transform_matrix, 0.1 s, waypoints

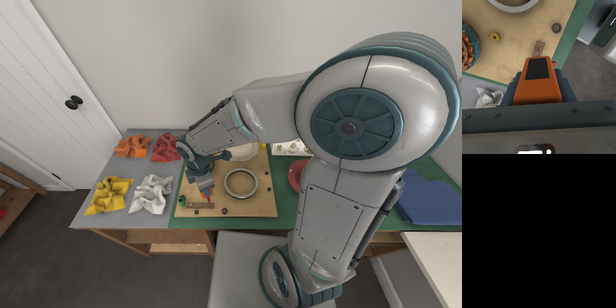R 283 281 179, 0 0 -100, -86 -51 0, 42. Base. Camera 0 158 717, 64 7 -77, 10 -99 0
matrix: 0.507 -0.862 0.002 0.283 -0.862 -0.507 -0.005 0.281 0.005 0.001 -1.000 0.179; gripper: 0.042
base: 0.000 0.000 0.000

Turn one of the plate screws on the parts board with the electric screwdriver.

matrix: 0.513 -0.859 0.000 0.282 -0.859 -0.513 -0.004 0.282 0.003 0.003 -1.000 0.178; gripper: 0.032
base: 0.000 0.000 0.001
